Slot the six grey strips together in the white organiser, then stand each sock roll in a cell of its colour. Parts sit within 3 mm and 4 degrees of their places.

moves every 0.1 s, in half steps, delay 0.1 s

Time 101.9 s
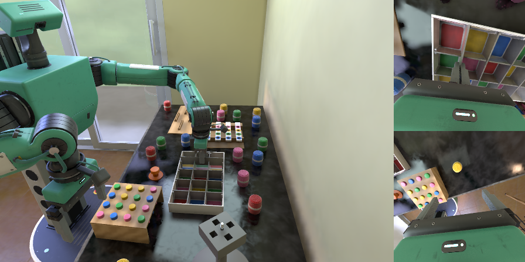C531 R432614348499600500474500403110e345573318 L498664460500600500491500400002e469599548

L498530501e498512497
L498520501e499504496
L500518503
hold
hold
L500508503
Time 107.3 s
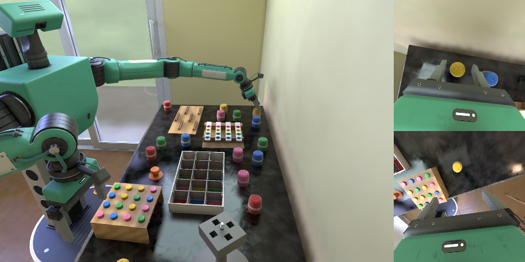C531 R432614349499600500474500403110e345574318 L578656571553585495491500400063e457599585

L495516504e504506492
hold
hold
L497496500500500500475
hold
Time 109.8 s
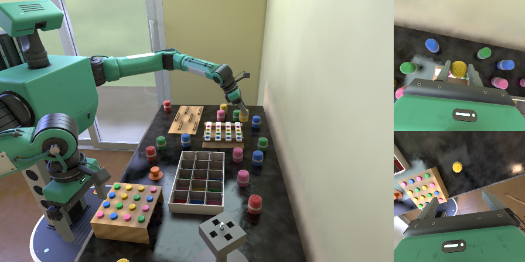C531 R432614348499600500474500403110e345573318 L550637519553585495491500400043e456588588

L445498407e523494456
L445500407
L448498407
L448498407
L446498408e523500436
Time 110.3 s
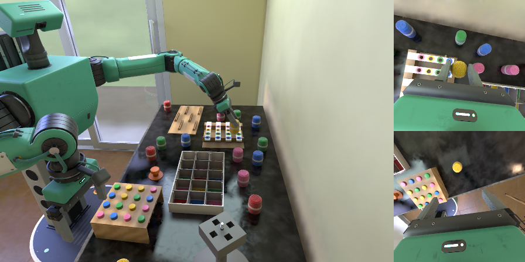C531 R432614348499600500474500403110e345573318 L537637496553585495490500400043e462588577

L445500407e522496432
L445498407e520498429
L446498408e518504423
L447500410e516500419
L453518418
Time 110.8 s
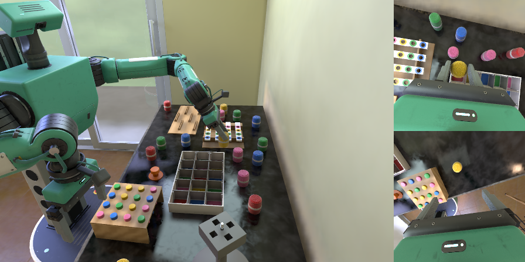C531 R432614348499600500474500403110e345573318 L522637466553585495491500400043e468588558

L461534432
L476542460
L489538488
L496522501
hold
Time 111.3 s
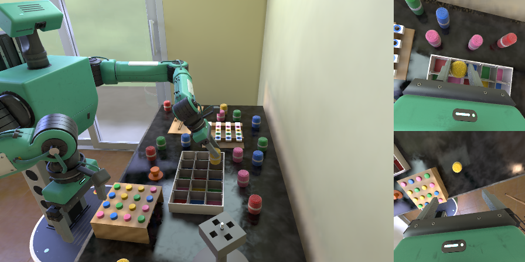C531 R432614348499600500474500403110e345573318 L513646451553585495491500400043e470592545

hold
hold
hold
L500498503
L501498504
hold
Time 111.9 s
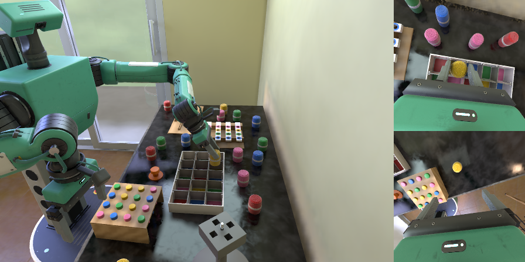C531 R432614348499600500474500403110e345573318 L513646451553585495490500400043e470593545

hold
hold
L500518503
L502538503
L502546503e498522494
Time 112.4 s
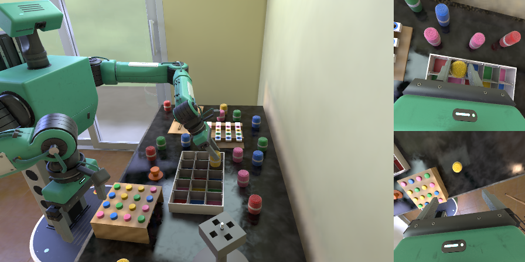C531 R432614348499600500474500403110e345573318 L514650451553585495490500400043e469594545

L502542503e498518494
L500532503e499514496
L498522501
L498508501
hold
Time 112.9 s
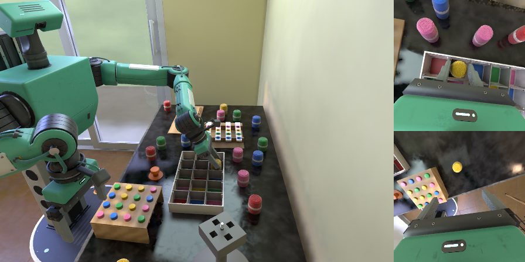C531 R432614348499600500474500403110e345573318 L514659451553585495490500400043e469598544

hold
hold
L498498501500500500510
hold
hold
hold
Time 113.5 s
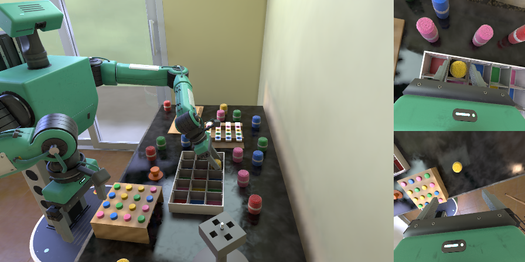C531 R432614348499600500474500403110e345573318 L514659452553585495490500400053e469599544

L502486503
L504464505
L511450512500500500510
L526452523501500502500
L546466536501500504500
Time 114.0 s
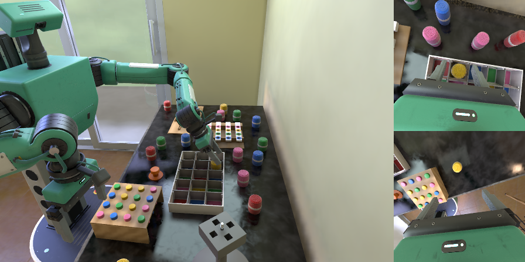C531 R432614348499600500474500403110e345573318 L516651453553585495490500400063e469596546

L565484549499500506500e499488523
L578494560499500506500
L585496567501500504500
L587498566502500506500
L587500566500500507500
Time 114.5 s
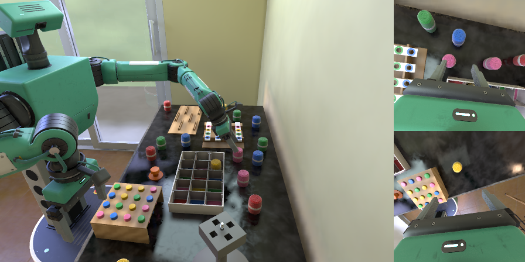C531 R432614348499600500474500403110e345573318 L536649468548588496490500400063e469593553

L587500566499500506500e500500500
L587504566499500506500e502498489
L583506564501500504500
L582512562501500504500
L569512551
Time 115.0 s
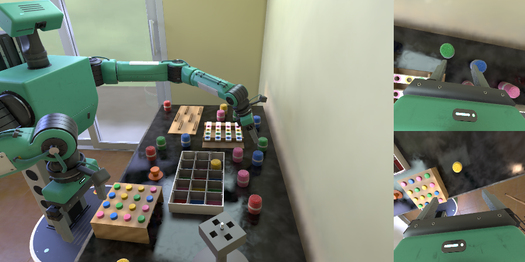C531 R432614348499600500474500403110e345573318 L560650486542591496490500401063e469593552

L547510538501500502500
L526504523
L510500510
hold
hold
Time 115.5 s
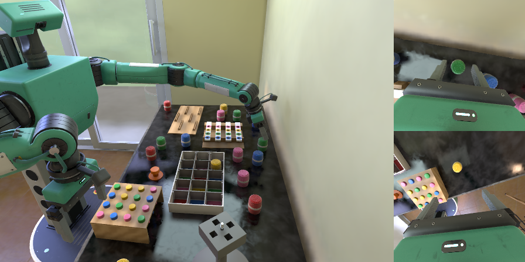C531 R432614348499600500474500403110e345573318 L569653493540591496490500401063e469595546

hold
hold
hold
L497498500
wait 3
L497514502
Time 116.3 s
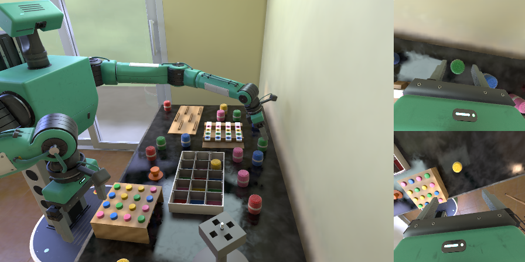C531 R432614348499600500474500403110e345573318 L569653493541591496490500401063e469595546

L498532504
L498538504
L500532503
L498516504
L498502504
